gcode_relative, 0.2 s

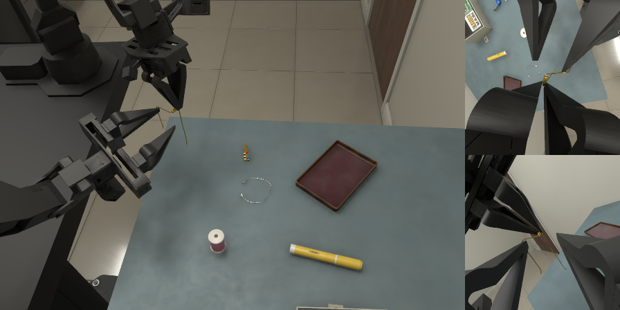R 388 109 204, 70 72 3, 69 -66 -30, 40. L 414 141 222, 27 -17 -95, -66 68 -31, 4. Camera 556 -312 633, -9 63 -77, 100 6 -7

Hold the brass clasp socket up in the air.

T1 G91 G1 X-14.5 Y-19.6 Z9.7 A-1.2 B-2.7 C0.1 S39.8
T2 G91 G1 X14.9 Y-1.0 Z-2.1 A-1.3 B-1.0 C1.5 S0.4
